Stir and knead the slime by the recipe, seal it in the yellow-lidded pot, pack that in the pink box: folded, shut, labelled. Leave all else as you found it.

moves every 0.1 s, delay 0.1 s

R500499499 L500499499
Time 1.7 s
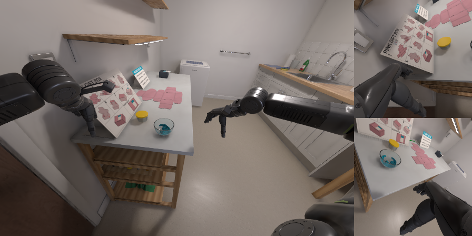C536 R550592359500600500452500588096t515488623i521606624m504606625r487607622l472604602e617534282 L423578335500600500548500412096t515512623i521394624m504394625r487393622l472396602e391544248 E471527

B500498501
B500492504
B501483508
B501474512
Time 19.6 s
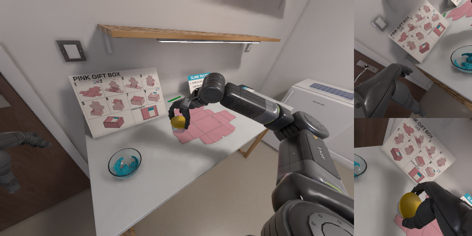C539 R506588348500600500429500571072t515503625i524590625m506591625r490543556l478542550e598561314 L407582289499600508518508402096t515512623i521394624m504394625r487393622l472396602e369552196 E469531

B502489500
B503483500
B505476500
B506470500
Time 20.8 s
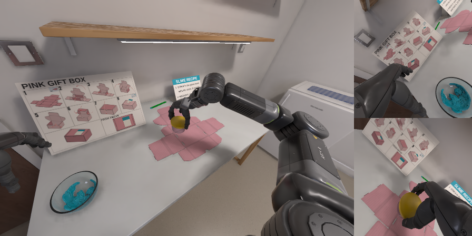C539 R506588348500600500429500571072t515503625i524590625m506591625r490543556l478542550e601561316 L407582289499600508518508402096t515512623i521394624m504394625r487393622l472396602e373552199 E469531

B513433499
B513430499
B514428499
B514428500
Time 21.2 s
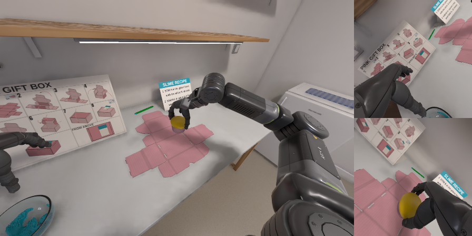C539 R506588348500600500429500571072t515503625i524590625m506591625r490543556l478542550e601561316 L407582289499600508518508402096t515512623i521394624m504394625r487393622l472396602e372552199 E469531

B514427500
B514427500
B514428499
B514429499
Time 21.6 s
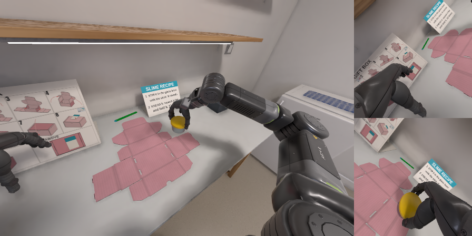C539 R506588348500600500429500571072t515503625i524590625m506591625r490543556l478542550e601561316 L407582289499600508518508402096t515512623i521394624m504394625r487393622l472396602e372552199 E469531

Rt501538495m501481498 B513432499
B513434500
B512437500
B511440500
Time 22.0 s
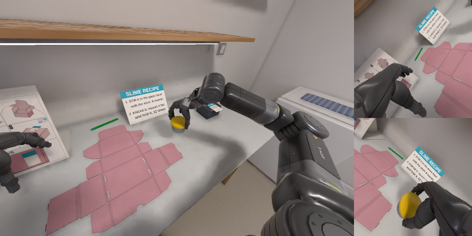C539 R506588348500600500429500571072t515503625i524590625m506591625r490543556l478542550e597561313 L407582289499600508518508402096t515512623i521394624m504394625r487393622l472396602e369552196 E469531

B510444499
B510449499
B509453500
B508458500
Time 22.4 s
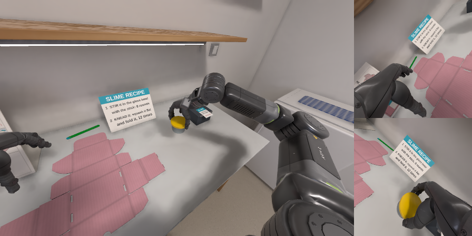C539 R506588348499600500429500571072t514503625i524590625m506591625r490543556l478542550e599561315 L407582289499600508518508402096t515512623i521394624m504394625r487393622l472396602e371552197 E469531

B507463500
B506469500
B505475500
B504482500
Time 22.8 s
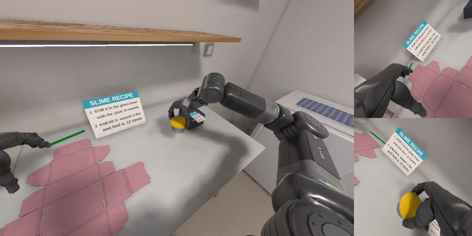C539 R506588348499600500429500571072t514503625i524590625m506591625r490543556l478542550e597561313 L407582289499600508518508402096t515512623i521394624m504394625r487393622l472396602e369552195 E469531

B503488500
Rt503538495 B501494500
hold
hold
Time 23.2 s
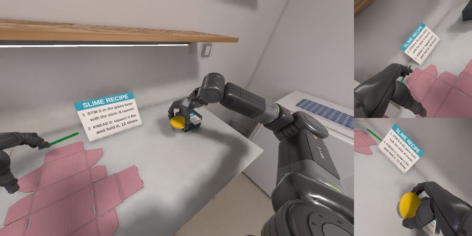C539 R506588347500600500429500571072t514503625i524590625m506591625r490543556l478542550e597560313 L407582289499600508518508402096t515512623i521394624m504394625r487393622l472396602e369552195 E469531

hold
hold
hold
E512505
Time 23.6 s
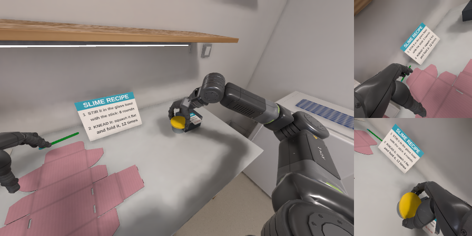C539 R506588348500600500429500571072t515503625i524590625m506591625r490543556l478542550e598561314 L407582289499600508518508402096t515512623i521394624m504394625r487393622l472396602e369552196 E469531

E538513
E570524
E594532
Rt504538495 E600534
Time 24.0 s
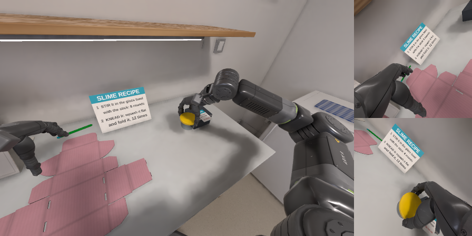C543 R527586345500600500442500581072t515503625i524590625m506591625r490543556l478542550e611559296 L419580304500600508501508400096t515512623i521394624m504394625r487393622l472396602e366551218 E479534

E584528
hold
hold
hold
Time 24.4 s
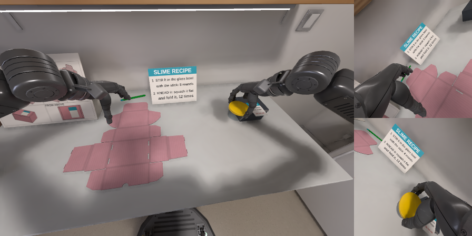C550 R564583330500600500471500596072t516503625i524590625m506590625r490543556l478542550e628556256 L448577326503600508469508405096t515512623i521394624m504394625r487393622l472396602e371548262 E498541

hold
hold
hold
hold
R515499487500504500500
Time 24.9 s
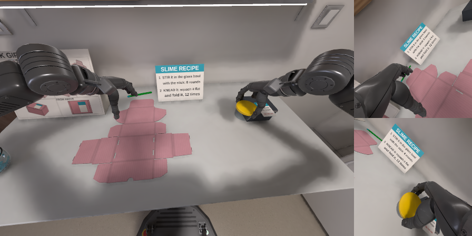C550 R565583329500600500473500596072t516503625i524590625m506590625r490543556l478542550e628556254 L450577327503600508468508406096t515512623i521394624m504394625r487393622l472396602e372547264 E499541

R531500475500508500500t501538495
R540500467500510500500
R539501468500509500500
R538501469500509500500
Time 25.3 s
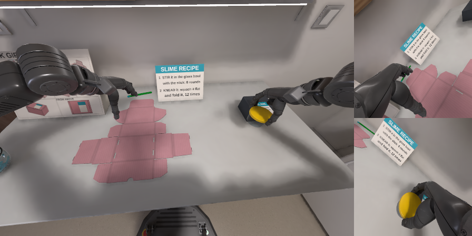C550 R580583318500600500485500599072t516503625i524590625m506590625r490543556l478542550e634553236 L450577327503600508468508406096t515512623i521394624m504394625r487393622l472396602e372547264 E499541

R538501470500509500500
R539501469500510500500
R538502470499510500500
R535506472499509500500e494494453
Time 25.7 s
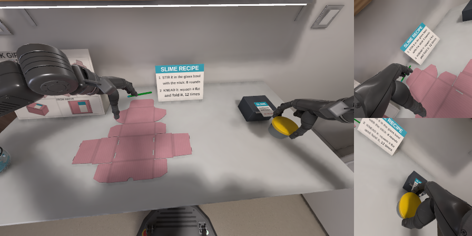C550 R596584306499600500499500600072t516503625i524590625m506590625r490543556l478542550e634548213 L450577327503600508468508406096t515512623i521394624m504394625r487393622l472396602e372547264 E499541

R529511478500507499500e493495461
R522517484e493495471
R516523490
R512526494499501500500
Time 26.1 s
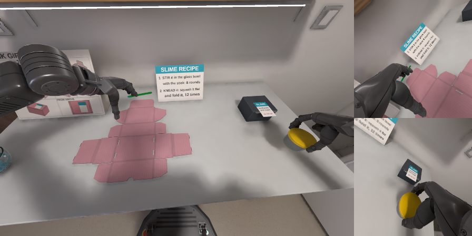C550 R606592299500600500505500600072t516503625i524590625m506590625r490543556l478542550e631546200 L450577327503600508468508406096t515512623i521394624m504394625r487393622l472396602e372548265 E499541

R510528496
R507524497500500500500
R503520498t500538494i498480499
R501515499
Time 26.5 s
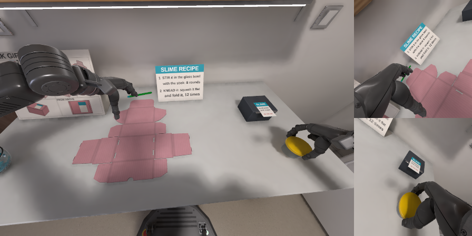C550 R609602297500600500506500600072t516503625i524590625m506591625r490543556l478542550e630545198 L450577327503600508468508406096t515512623i521394624m504394625r487393622l472396602e372548264 E499541

R499512500
R499507500
hold
hold
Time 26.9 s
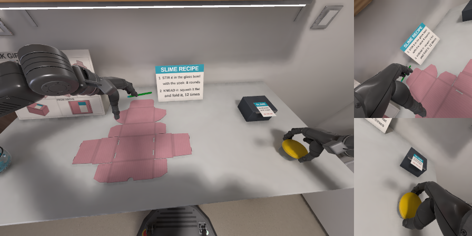C550 R609606297500600500506500600072t514503624i524590625m506591626r490543556l478542550e631545199 L450577327503600508468508406096t515512623i521394624m504394625r487393622l472396602e372548264 E499541

hold
Rt503537495 Lm500501500
Li498500500m500515500r500508501l500501501
Li496500500m500547485r500538496l502520507
Li495500500m501556465r502563471l505552499
Lm502543453r502555450l507563472
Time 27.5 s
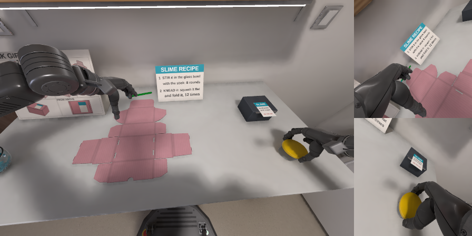C550 R609606297500600500506500600072t514503624i524590625m506591626r490543556l478542550e631545199 L450577327503600508468508406081t515512623i518394624m504438612r487432617l474418609e372548264 E499541

Li498500500m502519463r502528451l505543452
Lr501506472
Ll500500481
Rt504537495 Lr500499497
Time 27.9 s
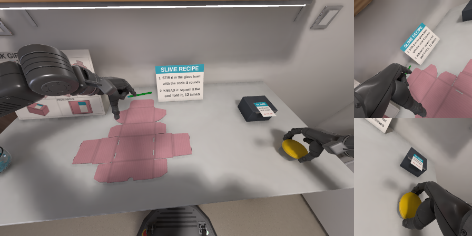C550 R609606297500600500506500600072t514503624i524590625m506591626r490543556l478542550e631545199 L450577327503600508468508406072t515512623i516395624m506457575r490460568l478461562e372548264 E499541

Rt502519499i499490500m500490499 L500503509500497500500t500495501i499505501r500499498l501500498
Rt499500500i500499500m500499500 L501508525499491500500t500489501i500511501
Rt499499500i500501500m500501500 L502513538498487500500t500488501i500511501
Rt499499500i500502500m500502500 L503515543498486500500t500489499i500512496
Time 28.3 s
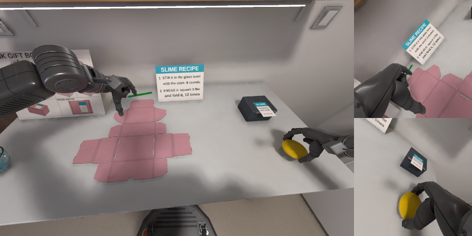C550 R609606297500600500506500600076t515500624i525590625m506591626r490543556l478542550e631545199 L451580336502600507478507403057t515503624i515405625m506457575r490459566l479461560e376549271 E499541

R500491500t500499500i500503500m500503500 L503515543498485500500t500490494i500513488
R500477500t500499500i500503500m500503500e499503496 L503514542499485500500t500488487i501514483
R499466500t500493500i500508500m500508500r500498504l501499503e499504497 L502514541499485500500t500488484i501511487e527501526
R497463500t500490500i499511500m500512500r500499504l500499503 L502515541499485501500t501490487i501510493e528500525
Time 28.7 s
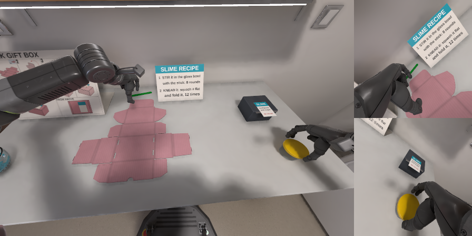C550 R610600297500600500506500600080t515499624i525593625m506594626r490543556l478542550e630545198 L452585351501600504496504400036t516490616i516421611m506457575r490460566l479461560e383550279 E499541

R491465501501499500500m500509500r500498507l501498506 L502513542499485501500t501491493i500503498
R483469503501497500500r500500504l500499503 L502514541499485500500t500497498i500504500
R472473505502493500500i500501500r500500504 L502515541499485500500t500495500i500502500
R460478507503490500500r500500502l501499503 L501515541499486500500t500497500
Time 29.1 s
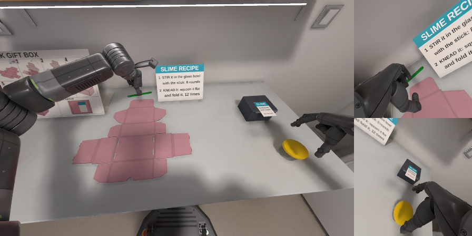C550 R603585299500600502501498600096t514490623i524604625m506604626r490541563l478540556e631546200 L453592370500600501520501402023t516480607i517428608m506457575r490460566l479461560e399551292 E499541

R451482508503488500500r500500502 L500514538499489500500t500499499i500502499m500500499l500500499
R447483508503487500500r500500502 L498513534t500495499i501506498m500500497r500500497l500500498
R446484508503487501500r500500501l500500502 L498513531t500499500i500501500m500499500r500501500l500500499e526503510
R446484508504488501500r500499501 L497513530t500497500i500503500m500500499r500500499
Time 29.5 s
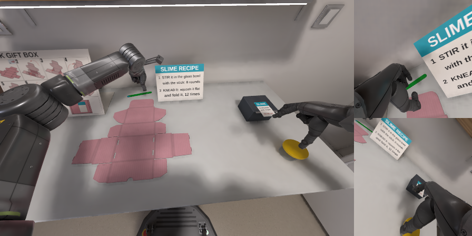C550 R582578302499600506483494598096t515489623i524604625m506604626r490541565l479539559e634549214 L453599385500600499529499404017t516476606i517432606m506457573r490460565l479461559e412554298 E499541

R458487506503491501500 L497513527t501501500i500497501m500500502r500500501l500500501
R479494502501495500500r500499501 L497516524m500500501
L498516517r500500501
L499517508
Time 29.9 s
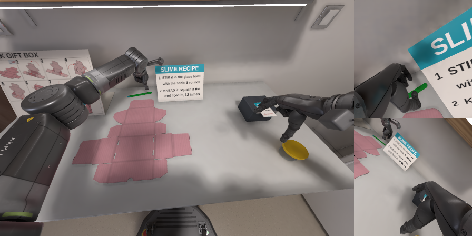C550 R571576304498600508475492596096t515489623i524604625m506604626r490540566l478539560e635550225 L452606395500600499529499404019t517477606i517430607m506456574r490460566l478461560e423557300 E499541

L499514502
L499508500
L499501500501500500500
hold
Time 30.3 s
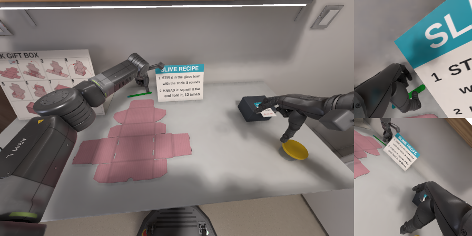C550 R571576304498600508475491596096t515489623i524604625m506604626r490540566l478539560e635550225 L452610396500600500529500404019t517477606i517429607m506456574r490460566l478461560e424559301 E499541

hold
R499498499
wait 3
R499499499 L499500499
L499502498
L500504498
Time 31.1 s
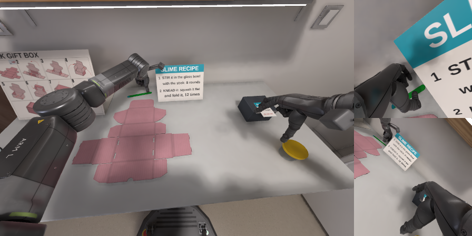C550 R571576304498600508475491596096t515489623i524604625m506604626r490540566l478539560e634550225 L452610396500600500529500404019t517477606i517429607m506456574r490460566l478461560e424559301 E499541

L500504497
L500504497
L499504497
L500504497
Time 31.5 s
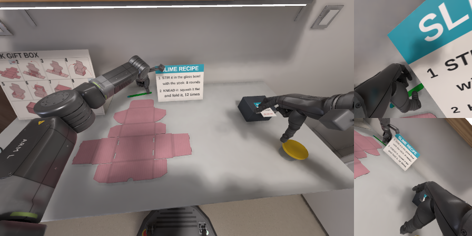C550 R571576304498600508475491596096t515489623i524604625m506604626r490540566l478539560e634550225 L452613395500600500529500404019t517477606i517429607m506456574r490460566l478461560e423561300 E499541

L500504497
L500504498
L499504499
L499504499
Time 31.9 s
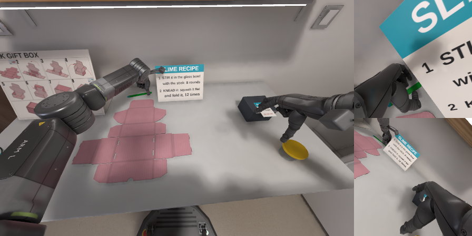C550 R571576304498600508475491596096t515489623i524604625m506604626r490540566l478539560e635550225 L453615395500600500529500404019t517477606i517429607m506456574r490460566l478461560e423562300 E499541

L499505499
L499505499
L499504499
L499504499
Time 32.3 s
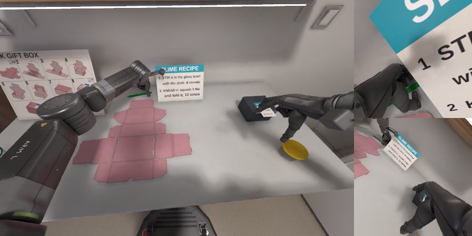C550 R571576304498600508475491596096t515489623i524604625m506604626r490540566l478539560e635550225 L452617395500600500529500404019t517477606i517429607m506456574r490460566l478461560e423563300 E499541

L500504499
L500504499
L499504499
L499504499
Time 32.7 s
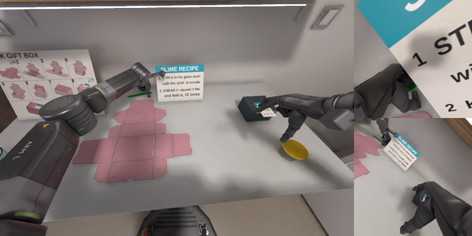C550 R571576304498600508475491596096t515489623i524604625m506604626r490540566l478539560e634550225 L453619395500600500529500404019t517477606i517429607m506456574r490460566l478461560e423564300 E499541

L499498499i499499501
hold
hold
hold
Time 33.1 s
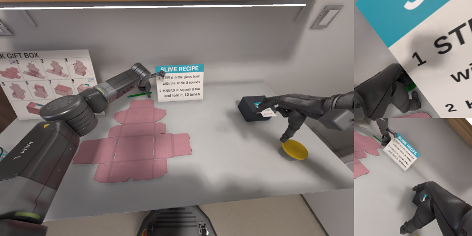C550 R571576304498600508475491596096t515489623i524604625m506604626r490540566l478539560e634550225 L453619395500600500529500404019t517477606i517429607m506456574r490460566l478461560e424564300 E499541

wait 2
Lt500497500i500504500
Lt500495500i500505500
hold
Li500505500
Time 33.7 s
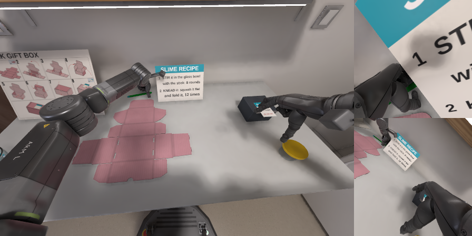C550 R571576304498600508475491596096t515489623i524604625m506604626r490540566l478539560e634550225 L452619395500600500529500404014t517474606i517433608m506456574r490460566l478461560e423564300 E499541

Li500505500
Lt500499500i500505500
Lt501498500i501505500
Lt501497500i501505500
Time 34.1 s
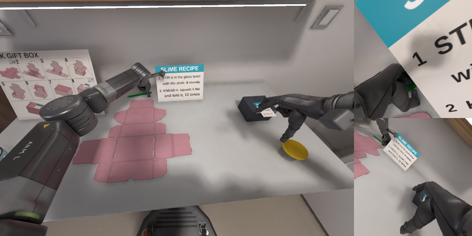C550 R571576304498600508475491596096t515489623i524604625m506604626r490540566l478539560e634550225 L452619395500600500529500404009t517471606i518438608m506456574r490460566l478461560e423564300 E499541

Lt500496500i500505500
Lt500496500i501505500
Lt500500499i500501499
L499500498t500498498i501504497m500500498r500500498l501499498
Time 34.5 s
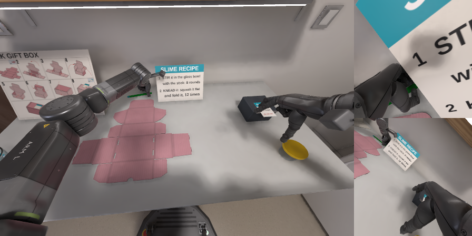C550 R571576304498600508475491596096t515489623i524604625m506604626r490540566l478539560e634550225 L452619395500600500529500404005t518469607i518441609m506456574r490460566l478461560e423564300 E499541

L499501499t500497498m500500497r500500497
L499500499t500496499m500500497l501500497
Li501505498m500500497r500500497l500500497
Lm500500497r500500497
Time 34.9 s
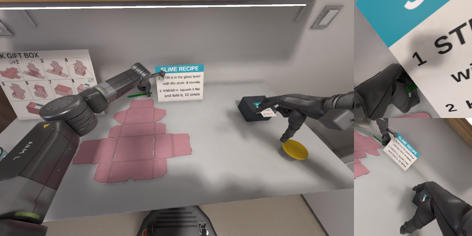C550 R571576304498600508475491596096t515489623i524604625m506604626r490540566l478539560e634550225 L453619395500600500529500404005t518468606i518440608m506456571r490460563l479461557e423564300 E499541

L499501499m500500497l500500498
Lm500500497r500500497l501499498
hold
L499500499m500500497r500499498l500499498
hold
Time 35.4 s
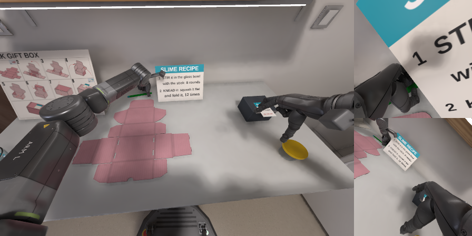C550 R571576304498600508475491596096t515489623i524604625m506604626r490540566l478539560e634550225 L452619395500600500529500404005t518468607i519440608m506456567r490460559l479460554e423564300 E499541

hold
Lm500499499r500499499
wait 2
E504500
E521496
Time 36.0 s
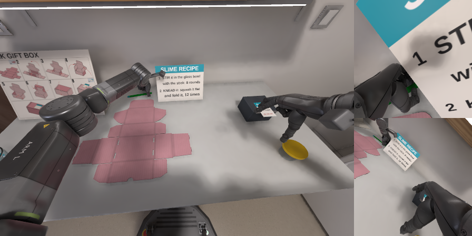C550 R572576304498600508475491596096t515489623i524604625m506604626r490540566l478539560e634550225 L453619395500600500529500404005t518468607i519440608m506455565r490459558l478459553e423564300 E499541

E549489
E584480
E615473
E637467
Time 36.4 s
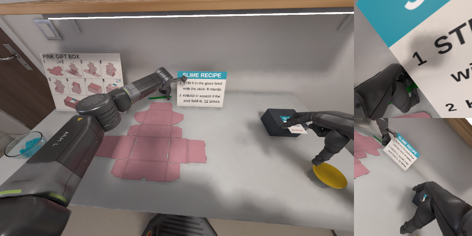C546 R590577280501600509503491600096t515489623i524604625m506604626r490540566l478539560e629552186 L502621400500600500501500400005t518468607i519440608m506455565r490459558l478459553e447566317 E516537

E648465
E646465
E632469
E606475
